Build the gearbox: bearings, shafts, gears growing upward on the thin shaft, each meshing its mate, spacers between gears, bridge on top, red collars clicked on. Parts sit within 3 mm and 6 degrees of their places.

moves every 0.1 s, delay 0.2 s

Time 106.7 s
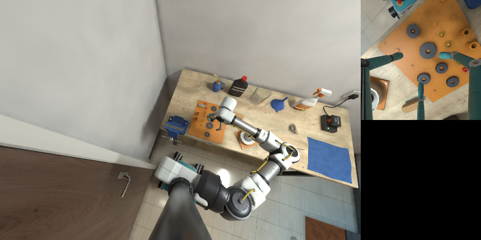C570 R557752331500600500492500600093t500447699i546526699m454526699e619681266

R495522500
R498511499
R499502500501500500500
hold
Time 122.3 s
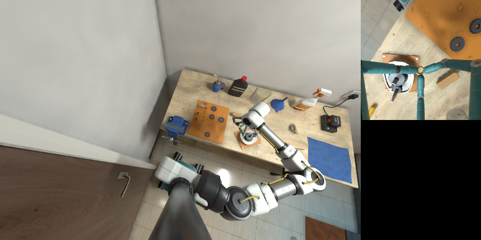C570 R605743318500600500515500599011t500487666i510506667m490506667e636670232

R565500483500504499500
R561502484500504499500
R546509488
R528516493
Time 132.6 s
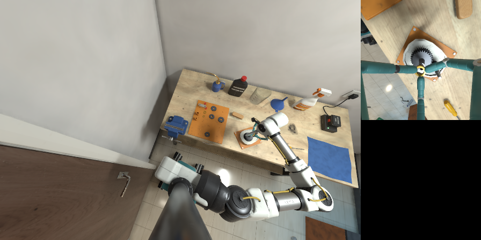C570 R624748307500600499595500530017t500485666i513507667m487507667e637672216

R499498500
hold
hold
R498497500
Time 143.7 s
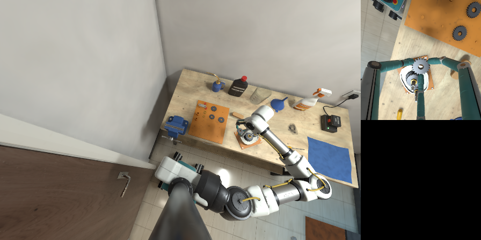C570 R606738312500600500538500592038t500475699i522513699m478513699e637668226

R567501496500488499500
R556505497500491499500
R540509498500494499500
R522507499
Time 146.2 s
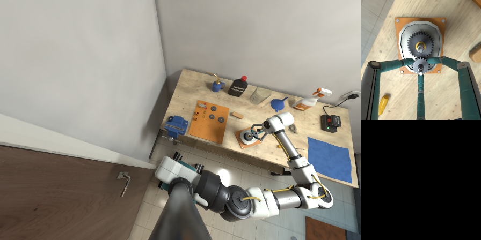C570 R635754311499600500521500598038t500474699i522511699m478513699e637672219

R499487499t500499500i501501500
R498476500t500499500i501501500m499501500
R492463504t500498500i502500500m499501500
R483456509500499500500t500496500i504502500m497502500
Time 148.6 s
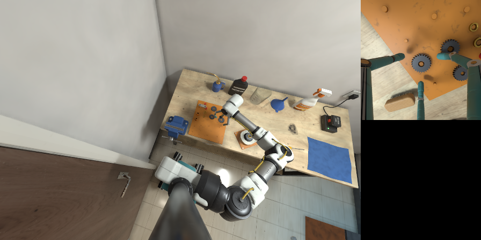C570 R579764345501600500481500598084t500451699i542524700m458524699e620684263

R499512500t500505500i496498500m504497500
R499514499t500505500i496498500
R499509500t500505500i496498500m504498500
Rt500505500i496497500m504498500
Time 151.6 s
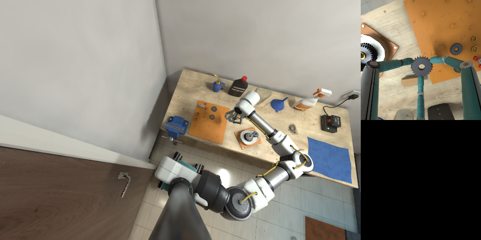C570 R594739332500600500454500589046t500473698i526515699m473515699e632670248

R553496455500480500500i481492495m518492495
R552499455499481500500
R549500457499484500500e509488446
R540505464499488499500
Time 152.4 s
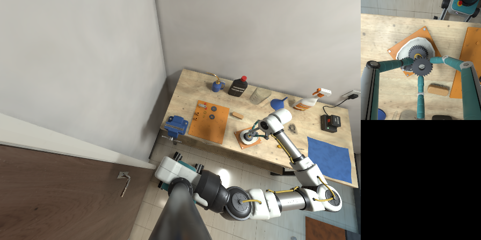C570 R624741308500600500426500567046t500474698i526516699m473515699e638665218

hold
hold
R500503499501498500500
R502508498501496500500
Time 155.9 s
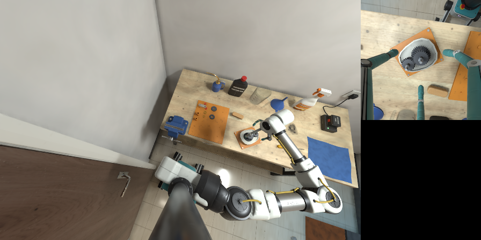C570 R625739308500600500423500564151t500419702i571541702m429541702e638665217

Rt500498500i502501500
hold
R492497503500499500500t500507500i494497500m505497500
R480494510500498500500t500512500i489494500m510494500e500498511
R466493518500496500500t500512500i490494500m510494500e499499522
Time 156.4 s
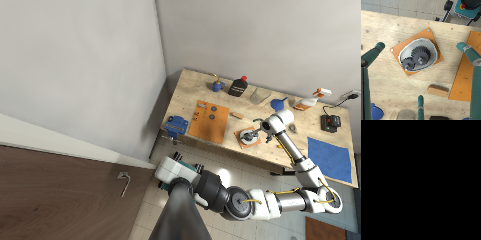C570 R625739308500600500423500564175t500404699i583548699m417548699e638665217

R454494524500495500500t500512500i490494500m510495500
R447497527500494500500t500512500i490494500m510495500
R445498529500493500500t500512500i490494500m510495500
R445499529500493500500t500512500i490494500m510494500
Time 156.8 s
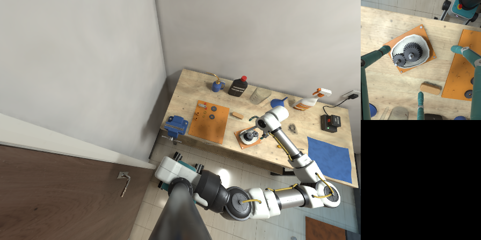C570 R613737314500600500420500560147t500421700i569540700m430540700e637666227

R445499529500492500500t500512500i490494500m510494500
R445499529500492500500t500512500i490494500m510494500
R445499529500491500500t500512500i490494500m510494500e484505545
R445499529501491500500t500512500i490494500m510494500e482503545
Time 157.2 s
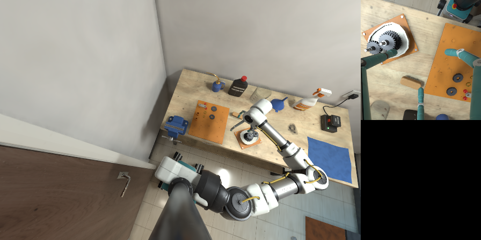C570 R595737323500600500415500553116t500437700i556532699m443533700e633669243

R445499529501491500500t500512500i490494500m510494500e480502544
R445500529501491500500t500512498i490494500m510494500
R445502529500491500500t500512487i489494492m510494495
R446507529500491500500t500512477i489494483m510494485
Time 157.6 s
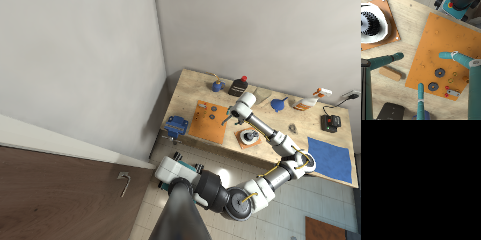C570 R577737333500600500410500544086t500452700i543525699m456525700e626670259

R447513528500492500500t500512472i490494473m510494476
R450521526501492500500t500511481i491495476m510494474
R453528524501492500500t500504491i492496485m509495483
R459537521501492500500t500502498i498499495m503499492
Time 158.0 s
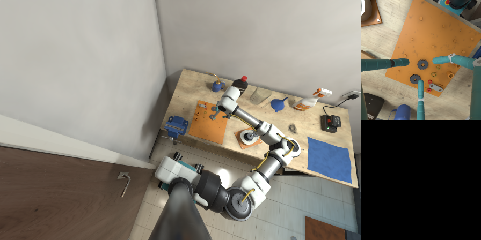C570 R560741343500600499406501534050t500470672i527516677m471517680e616673274

R466545517500492500500t500502500i498499499m502499498
R474551513500493500500t500502499i498499499m502498499e477523513
R481555509501494500500t500504498i495497498m506496498e482523507
R488551506501495500500t500501500i499499500m501499500e486523502
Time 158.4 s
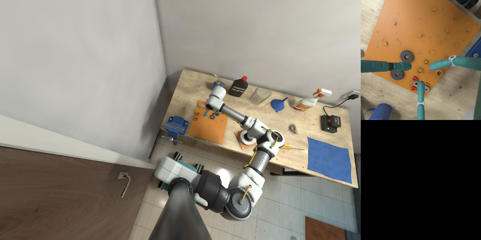C570 R547754350500600499403501525039t500474667i523513667m477513667e606681282

R493542502t500504499i496498499m503498499e490521499
R497528501501498500500t500499501i502501501m498502501e495513498
R498515500t500499501i502501501e498507498
hold
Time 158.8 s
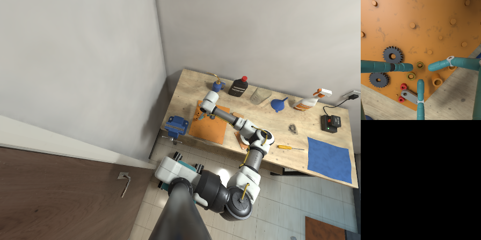C570 R543770352500600499402500520031t500478666i519511666m481511666e601687282

hold
hold
R500506500t500503500i498499500m502499500
R501511501t500505500i496498500m504497500
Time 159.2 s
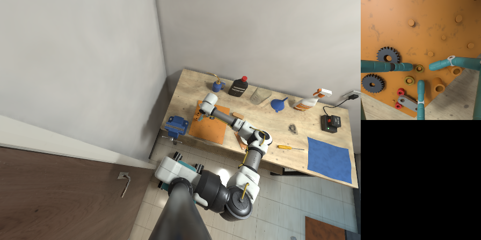C570 R543773352500600500402500520036t500476667i521512667m479512667e601688282

R501512501t500505500
Rt500505500i496498500m504498500
Rt500505500i496497500m504498500
R499499499t500505500i496497500m504498500
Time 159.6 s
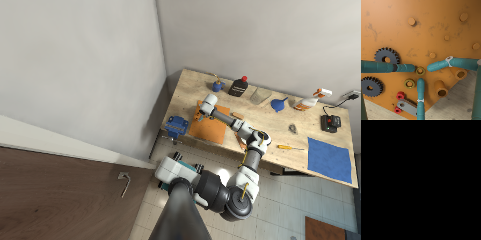C570 R544777353500600500402500520026t500482667i517510667m483510667e600689282

Rt500505500i496497500m504498500
Rt500505500i496498500m504498500
Rt500505500i496498500m504498500
Rt500501500i499500500m500499500
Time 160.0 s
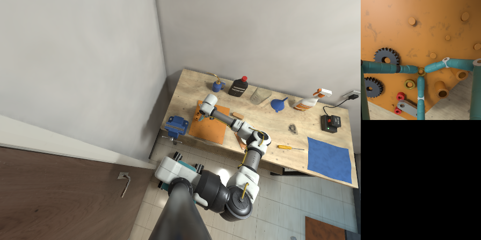C570 R544777353500600500402500520015t500488668i513507667m488507667e601689282

Rt500502498i496498498m503498498
Rt500503497i495497497m504497497
Rt500505498i494497497m505497498
Rt500503499
R499499500t500504499m505497498
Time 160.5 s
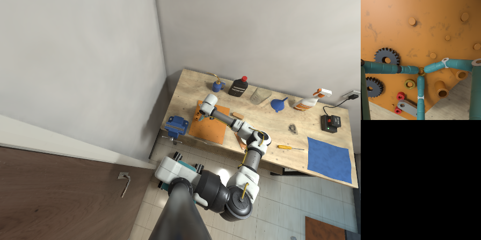C570 R544776353500600500402500520012t500490666i512507667m489507667e601689282

R499498500i495496497
R499496500t500504498
R498494499
R499488499
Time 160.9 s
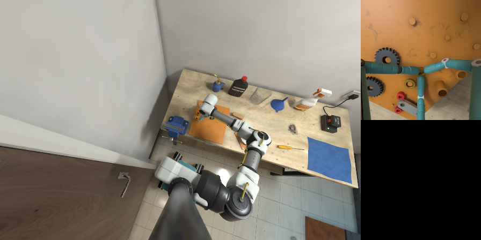C570 R544776353500600500402500520011t500490667i512507667m489507667e601689282

R499481499
R502467499500499500500
R505453496500497500500
R515444492500495500500
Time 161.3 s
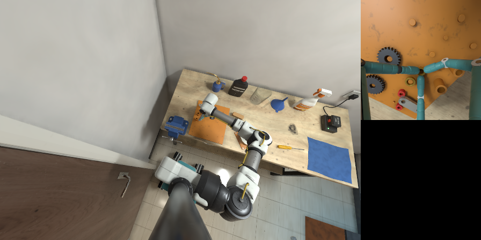C570 R544772352500600500402500520011t500490667i512506667m489507667e602687282

R525442487500493500500
R537449482499492500500
R545457478499492500500e536473471
R553469474499491500500e538477463
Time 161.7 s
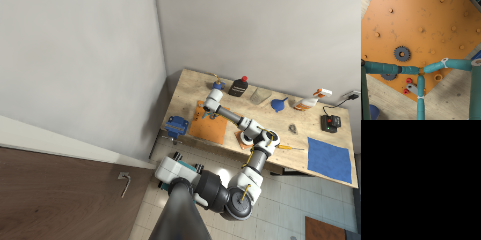C570 R550754350500600501401500514011t500490667i512506667m489507667e611678278

R557477472500491500500e538481457
R560487471499490500500
R560492471499490500500
R561497471499490500500
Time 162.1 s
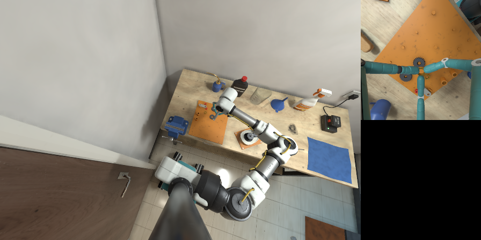C570 R568744341500600501400500503011t500490667i512506667m489507667e623671264

R560498470500490500500
R561499470500490499500
R561499470500490499500
R561499471499490499500e516490453
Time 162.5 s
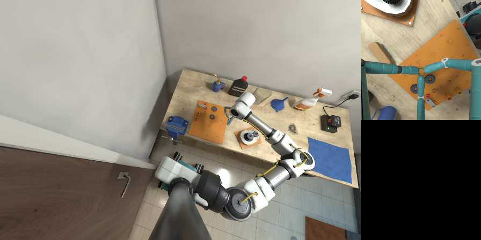C570 R589743332499600500400499491011t500490667i512506667m489507667e632668248

R561499471499490499500e514489453
R561498471500491499500e511490456
R560499470500492499500i494498498m506497497e509492456
R560500470500493500500
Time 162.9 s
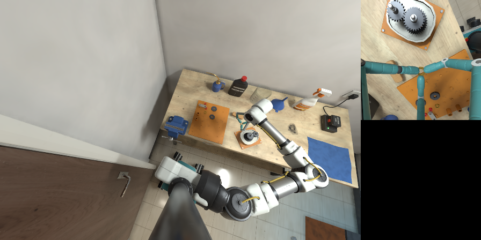C570 R610743322500600500402500479011t500490667i512506667m489507667e637665233

R557503472500493500500
R543510479
R526516487500497499500
R511514494
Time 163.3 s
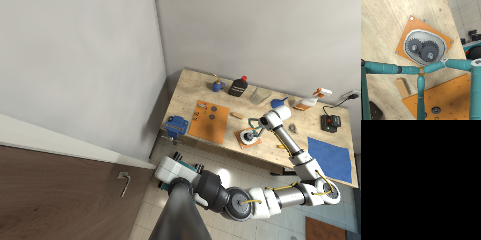C570 R630744313499600500404500471011t500490667i512507668m489507667e638664220

hold
hold
hold
hold
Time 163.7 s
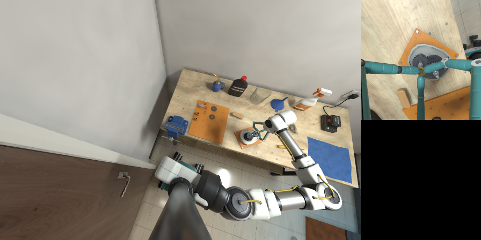C570 R635748311500600500405500469011t500490667i512507668m489507667e638665219

R499504500
R499509501
R499513500
R499514500
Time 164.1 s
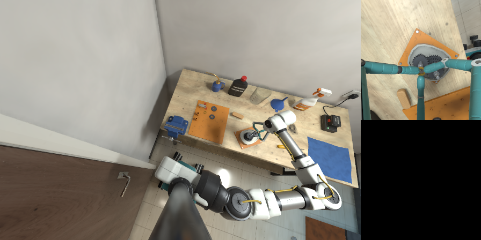C570 R635750311500600500405500469011t500490667i512507668m489507667e638665220

R499515500
R498516500
R498515500
R499514499
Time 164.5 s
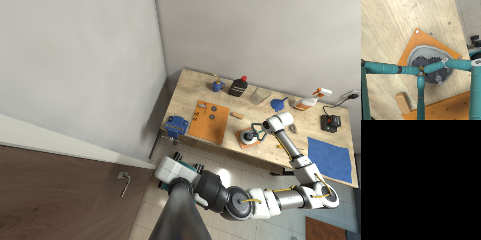C570 R635755311500600500405500469011t500490667i512507668m489507667e638667220

R499509499
hold
hold
hold
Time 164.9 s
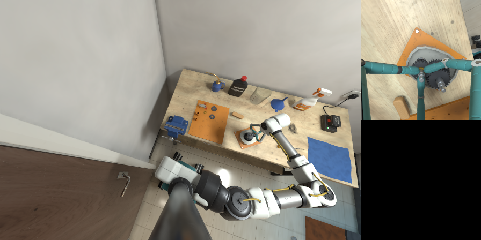C570 R636759311500600500405500469012t500490666i511507668m489507667e638669221

Rt500503499i496497498m505497497
R498498499t500501499i499499499m502499499
R498489499t500499500i501500500m499500500
R497478500t500498500m499501500
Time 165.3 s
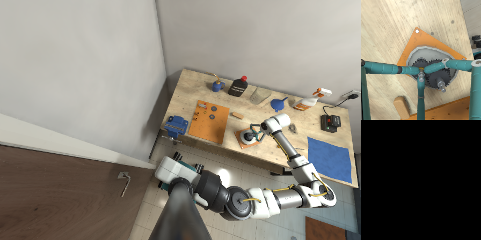C570 R636759311500600500405500469012t500490666i511508668m489507667e638669221

R487467506t500498500i502501500m498501500e502487502
R474464513500499500500t500494500i504502500m496502500
R458473523500498500500t500489501i508504500m491505500
R447485530500497500500t500486501i511506500m489506500
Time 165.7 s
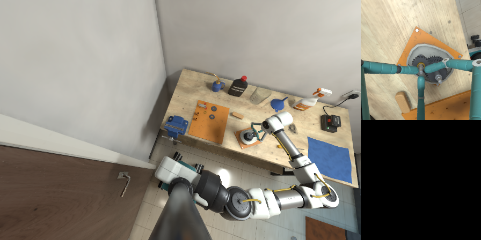C570 R632750313500600501405500469017t500487666i513509668m487508667e638665222

R440495534500496500500i508504500m492504500
R438497535500496500500
R437498535500495500500
R437498534500495500500e485506548
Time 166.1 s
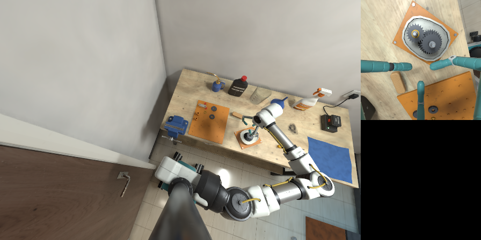C570 R614746323500600500406501465041t500473667i524514668m476513667e636667234

R437499534500494500500e483506547
R438499534500494500500e480503549
R438499534500494501500
R438499535500495501500
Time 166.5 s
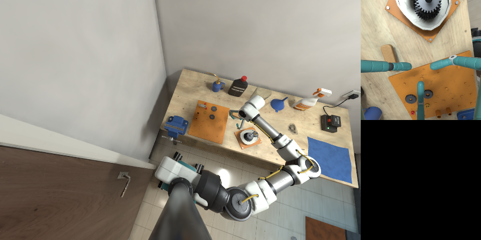C570 R593747335500600500409500459042t500473667i524514668m476513667e630669251

R438501534500495500500
R438503534500495500500
R439508533501494500500
R440513533501494500500
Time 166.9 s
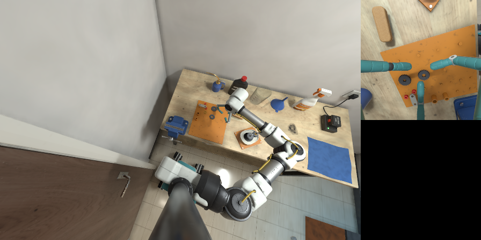C570 R573747346500600499411500454042t500473667i524514668m476513667e620671269

R443523531501495500500e460513539
R448533528501495500500e460516534
R459545523501496500500
R469551517501496500500
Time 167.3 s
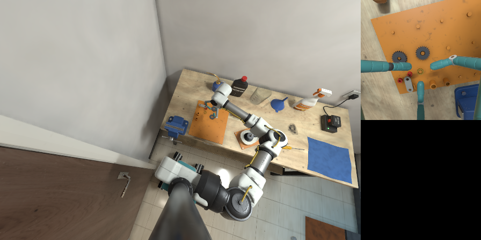C570 R554754357500600500414500448042t500473667i524514668m476513667e607675283

R482547509
R490537504501498500500
R497521501
R498510499
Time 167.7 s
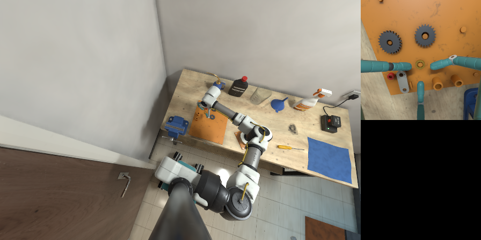C571 R546770361500600500416500445042t500473667i524514668m476513667e598683287

hold
hold
hold
R500505500t500502500i497498500m502499500
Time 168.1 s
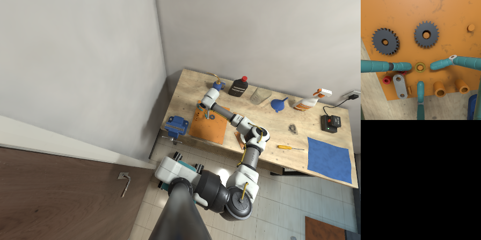C570 R546773362500600500417500445042t500473667i524514668m476513667e597685286

R501511500t500505500i496497500m504498500
R501511500i496497500m504498500
R500506500t500504500i495498500m504498500
Rt500504500i495498500m504498500
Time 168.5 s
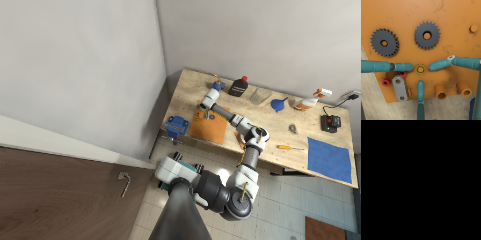C570 R547776362500600500417500445033t500477667i520511668m479512667e597686286

Rt500504500i495498500m504498500
R499499499t500504500i496497500m504498500
Rt500504500i496497500m504498500
Rt500504500i496497500m504498500
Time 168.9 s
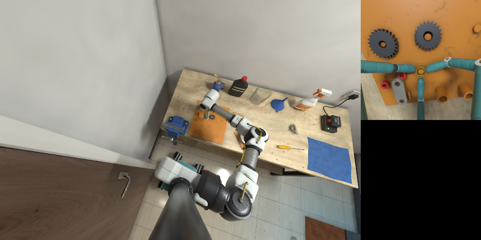C570 R547777362500600500417500445022t500482667i514509668m484509667e597687286

Rt500499500i500500499m500499500
Rt500502499i497498498m503498498
Rt500503498i495497497m505497497
Rt500504498m504498498
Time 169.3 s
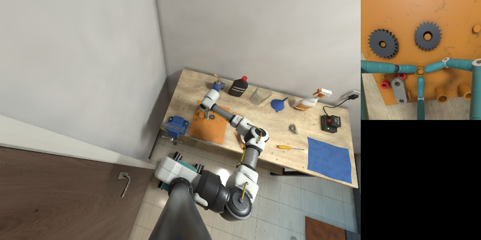C570 R547776362500600500417500445019t500483667i513508667m486508667e597687286

hold
R499499500m504498498
R499497500
R499496500t500503499i495497497m505498498
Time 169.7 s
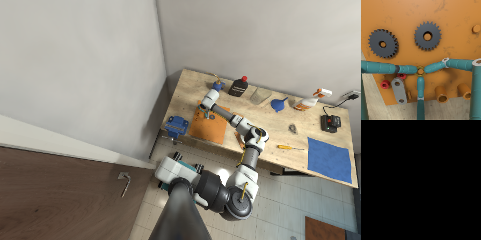C570 R547776362500600500417500445017t500485666i513507667m486508667e597687286

R499493500
R499488500m505497498
R499481499500501500500
R501466497500504500500
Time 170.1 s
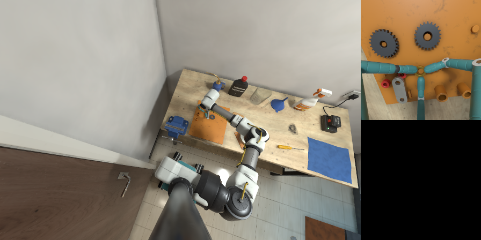C570 R547775362500600501417500445017t500485666i512507667m487508667e597686286

R505452494500508500500e515477498
R515441489500514500500
R524441481499518500500
R535448474499522500500
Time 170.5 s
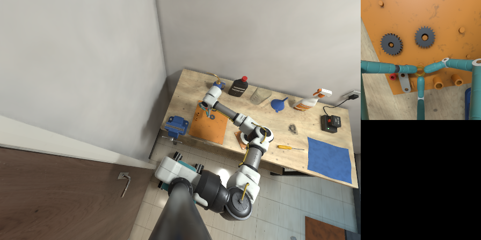C571 R549761360500600501413500451017t500485666i512507667m487508667e602679285

R541459469499523500500
R545471466499524500500
R546480466499524500500
R546488466499524500500e534493457
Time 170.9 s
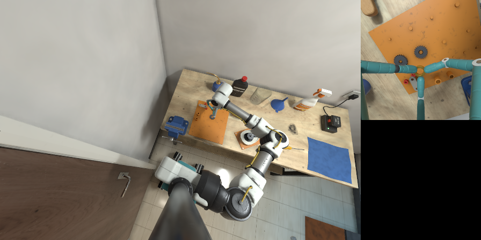C570 R562746351500600501403500476017t500485666i512507667m487508667e615673275

R546493466499524500500e531495456
R546496466500524500500e528495456
R546498465500524500500
R546499465500524500500
